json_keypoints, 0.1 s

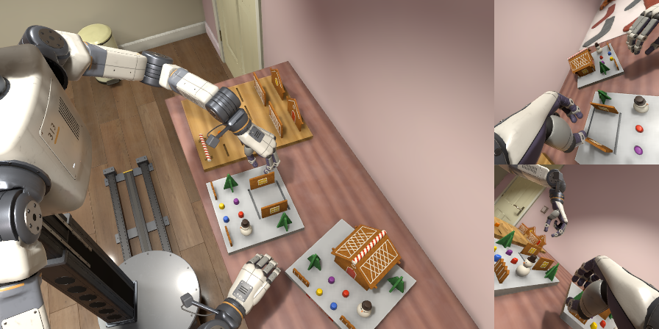R 490 -228 111, 46 49 -74, 52 53 67, 30, tips 15 24 124, 21 69 126, 4 69 125, -12 70 122, -27 72 109. L 545 49 173, 0 -1 -100, -82 57 -1, 22, tips 15 -28 124, 23 -66 126, 6 -65 125, -10 -40 66, -21 -39 59. Base. Camera 463 -589 1070, 4 59 -81, 98 -16 -7
{"right": {"points": [434.2, -286.3, 200.1, 476.7, -241.0, 94.4, 502.8, -214.7, 128.0], "thumb": [15.0, 24.1, 124.1], "index": [21.0, 69.4, 125.5], "middle": [4.1, 68.9, 125.4], "ring": [-12.4, 69.7, 121.7], "little": [-27.5, 72.0, 109.2]}, "left": {"points": [544.8, 49.4, 292.6, 528.0, 60.8, 172.5, 562.8, 36.5, 172.8], "thumb": [14.8, -28.1, 124.3], "index": [23.4, -65.7, 125.7], "middle": [6.3, -65.3, 125.1], "ring": [-10.3, -40.0, 66.0], "little": [-21.2, -38.8, 59.2]}, "base": [0.0, 0.0, 0.000]}

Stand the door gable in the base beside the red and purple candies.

{"right": {"points": [434.2, -286.2, 200.1, 476.5, -241.0, 94.3, 502.8, -214.6, 127.9], "thumb": [15.1, 23.6, 124.5], "index": [21.0, 68.8, 125.7], "ring": [-12.5, 70.2, 121.8], "little": [-27.4, 72.2, 109.2]}, "left": {"points": [574.3, 96.9, 291.6, 556.5, 106.8, 171.5, 594.1, 87.7, 171.8], "thumb": [14.7, -27.7, 124.0], "index": [23.3, -65.7, 125.8], "middle": [6.3, -65.2, 125.2], "ring": [-10.5, -39.9, 65.4], "little": [-20.7, -38.8, 59.2]}, "base": [0.1, -0.2, 0.000]}
